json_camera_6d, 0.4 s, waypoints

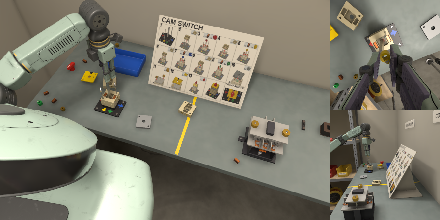R -213 -133 962, -2 59 81, 71 58 -41, 16. Base. Camera 885, 2 -59 -80
{"arm": {"position": [-0.213, -0.133, 0.962], "rotation": [0.707, -0.563, 0.427, 0.707, 0.579, -0.407], "gripper": 0.016}, "base": [0.000, 0.000, 0.000]}

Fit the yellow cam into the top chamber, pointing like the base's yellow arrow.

{"arm": {"position": [-0.224, -0.126, 0.975], "rotation": [0.710, -0.554, 0.435, 0.704, 0.581, -0.408], "gripper": 0.014}, "base": [0.000, 0.000, 0.000]}
